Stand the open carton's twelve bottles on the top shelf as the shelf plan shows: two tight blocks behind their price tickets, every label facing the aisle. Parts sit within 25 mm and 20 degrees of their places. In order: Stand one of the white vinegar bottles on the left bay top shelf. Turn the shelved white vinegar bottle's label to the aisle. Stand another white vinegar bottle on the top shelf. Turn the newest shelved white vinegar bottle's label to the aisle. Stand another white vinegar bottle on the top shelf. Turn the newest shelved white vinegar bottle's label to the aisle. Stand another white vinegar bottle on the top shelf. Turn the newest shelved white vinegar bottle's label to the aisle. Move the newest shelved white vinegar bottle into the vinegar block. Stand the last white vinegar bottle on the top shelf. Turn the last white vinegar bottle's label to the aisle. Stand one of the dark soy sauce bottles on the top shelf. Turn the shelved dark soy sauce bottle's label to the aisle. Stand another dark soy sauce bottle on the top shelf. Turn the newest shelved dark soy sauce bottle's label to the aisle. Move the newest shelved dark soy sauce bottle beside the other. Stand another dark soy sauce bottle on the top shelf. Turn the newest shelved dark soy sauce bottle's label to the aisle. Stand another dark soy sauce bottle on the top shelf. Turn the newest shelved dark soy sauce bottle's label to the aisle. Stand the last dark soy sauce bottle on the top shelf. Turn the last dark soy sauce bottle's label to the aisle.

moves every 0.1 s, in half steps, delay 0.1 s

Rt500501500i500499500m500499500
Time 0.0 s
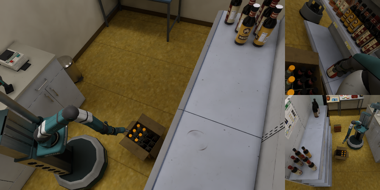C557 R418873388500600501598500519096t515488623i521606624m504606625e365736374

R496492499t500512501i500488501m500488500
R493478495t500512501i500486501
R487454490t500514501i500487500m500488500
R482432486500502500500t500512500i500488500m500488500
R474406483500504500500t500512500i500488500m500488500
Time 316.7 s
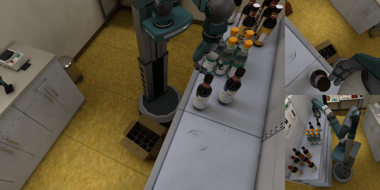C557 R553639364558580483423560523049t516515624i521579625m504578625e527597456

R501500492500418500500
R501500492498418499500
R501500492496418499500
R502500494492420499500
R503502497483424500500
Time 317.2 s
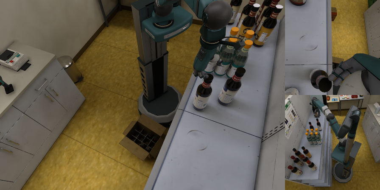C557 R553639364552580528431560459049t516515624i521579625m504578625e527603449

R504502500471426502500
R505502504462428502500
R505502504459428505500
R505502504457430511500
R506504502455432515500
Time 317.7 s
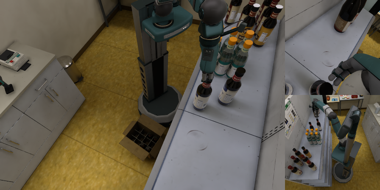C557 R553640364530590531469540413049t516515624i521579625m504578625e525594459

R505504504454432518500
R503504508457436522500
R503502508464450520500
R503502503473464515500
R502502501486480509500
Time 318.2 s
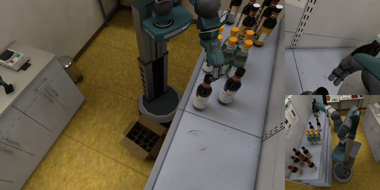C557 R553641364503600504518504402049t516515624i521579625m504578625e523585475

hold
hold
hold
R498512499
R495526496498502499500
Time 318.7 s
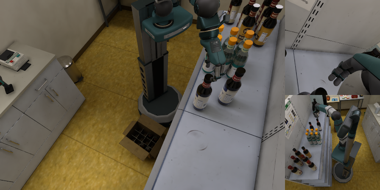C557 R553642364500600500523501403049t516515624i521579625m504578625e523584477

R495538496
R495540496
R497534497
R498524499
R499512502
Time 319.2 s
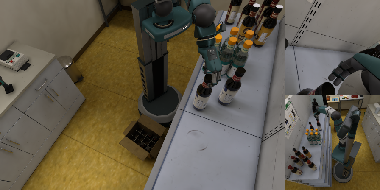C557 R552651363500600500522500403049t516515624i521579625m504578625e523584476

R499504502
R500500500
hold
Rt500506500i500494500m500494500
Rt500512500i500488500m500488500
Rt499512500i500488500m500488500
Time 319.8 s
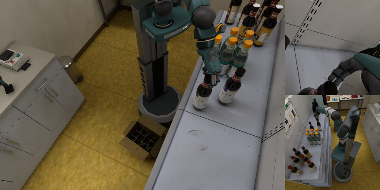C557 R552652363500600500522500403038t516520625i521573625m504573625e523584476

Rt500511500i500488500m500488500
Rt500498500i500499500m500495500
Rt500502499i500497499m500500499
Rt501515496i499490497m500497498
Rt502527492i499483495m500494497
Rt503534487i499478492m501490496
